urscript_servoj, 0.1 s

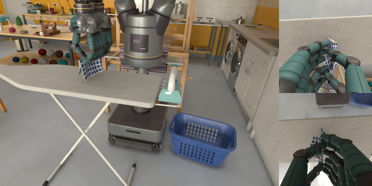R joints 1 38 7 116 -45 35 -44, 595 -143 1025, 1 1 -100, 5 100 1, 1, tips 0 -11 227, 37 -7 229, 0 18 233, -37 -2 232. L joints -28 63 -5 77 -19 50 126, 726 -155 1023, 1 1 -100, -5 -100 -1, 0, tips 0 21 229, 37 3 231, 0 -7 235, -37 -12 230. Torso joints 241. Camera 1642 345 1340, -87 -19 -46, -23 97 3
servoj([0.0227, 0.6592, 0.1292, 2.0326, -0.7786, 0.6189, -0.7668]) # right
rq_move(254) # right
set_thumb([0.000, -0.011, 0.227]) # right
set_index([0.037, -0.007, 0.229]) # right
set_middle([0.000, 0.018, 0.233]) # right
set_ring([-0.037, -0.002, 0.232]) # right
servoj([-0.4929, 1.0970, -0.0802, 1.3457, -0.3305, 0.8782, 2.2076]) # left
rq_move(255) # left
set_thumb([0.000, 0.021, 0.229]) # left
set_index([0.037, 0.003, 0.231]) # left
set_middle([0.000, -0.007, 0.235]) # left
set_ring([-0.037, -0.012, 0.230]) # left
set_torso([0.241])

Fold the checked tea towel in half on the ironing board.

servoj([0.0519, 0.6184, 0.1151, 2.0986, -0.7952, 0.5966, -0.7846]) # right
rq_move(255) # right
set_thumb([0.000, -0.001, 0.222]) # right
set_middle([0.000, 0.007, 0.229]) # right
set_ring([-0.037, -0.007, 0.229]) # right
servoj([-0.5406, 1.0892, -0.0904, 1.3892, -0.3143, 0.8547, 2.2592]) # left
set_thumb([0.000, 0.006, 0.222]) # left
set_index([0.037, 0.007, 0.229]) # left
set_middle([0.000, 0.008, 0.228]) # left
